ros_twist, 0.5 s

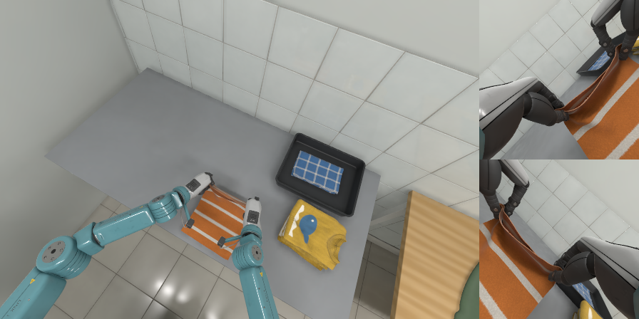R 811 -88 904, 46 10 -88, 86 20 48, 0, tips 17 37 126, 21 51 126, 4 47 125. L 812 87 905, 46 -10 -88, -86 20 -47, 0, tips 16 -39 125, 20 -51 126, 4 -46 125. Base. Camera 555 -103 1692, 45 16 -88, 45 -89 7

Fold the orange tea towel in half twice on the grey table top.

right_twist: {linear: {x: -0.044, y: 0.002, z: 0.004}, angular: {x: 0.01, y: -0.01, z: 0.00}}
right_gripper: {position: 0.000}
right_thumb: {thumb_x: 0.000, thumb_y: 0.000, thumb_z: 0.000}
right_index: {index_x: 0.000, index_y: 0.000, index_z: 0.000}
right_middle: {middle_x: 0.000, middle_y: 0.000, middle_z: 0.000}
left_twist: {linear: {x: -0.043, y: 0.002, z: 0.003}, angular: {x: -0.02, y: -0.03, z: 0.00}}
left_gripper: {position: 0.000}
left_thumb: {thumb_x: 0.000, thumb_y: 0.000, thumb_z: 0.000}
left_index: {index_x: 0.000, index_y: 0.000, index_z: 0.000}
left_middle: {middle_x: 0.000, middle_y: 0.000, middle_z: 0.000}
cmd_vel: {linear: {x: 0.000, y: 0.000}, angular: {z: 0.000}}
